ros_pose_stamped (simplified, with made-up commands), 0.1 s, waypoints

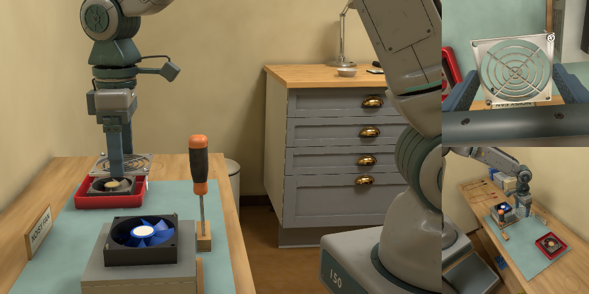R 473 -256 173, 0 -1 -100, 22 98 -1, 91. Camera 504 438 408, -27 -91 -30, -96 28 0
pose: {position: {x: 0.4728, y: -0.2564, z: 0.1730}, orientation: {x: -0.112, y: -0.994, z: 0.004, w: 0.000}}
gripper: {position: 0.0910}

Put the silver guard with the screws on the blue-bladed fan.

pose: {position: {x: 0.4638, y: -0.1352, z: 0.1719}, orientation: {x: -0.113, y: -0.994, z: 0.002, w: 0.002}}
gripper: {position: 0.0812}
